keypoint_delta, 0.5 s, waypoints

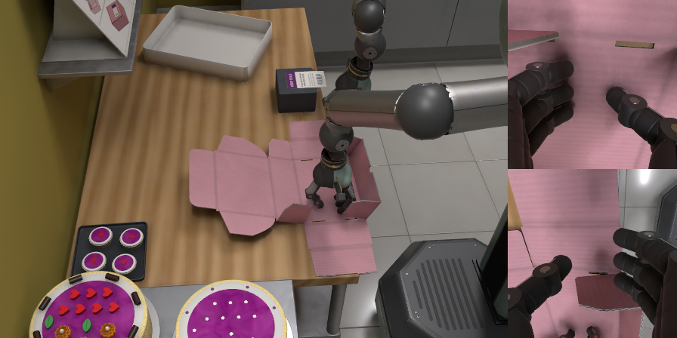R 218 1081 1217, -22 98 0, 97 22 7, 37, tips 0 -28 145, 23 27 146, 0 27 147, -23 27 147. L 171 1153 971, 0 100 0, -100 0 -7, 28, tips 0 22 144, 23 -25 146, 0 -24 146, -23 -24 146. Base. Camera 1992, -1 73 69, 100 2 0

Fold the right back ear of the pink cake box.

R359517515542523501589489505t500489500i500511500m500511500r500510500 L500512501494500499503501500t500504502i500501501m500500501r500501501 B500500500
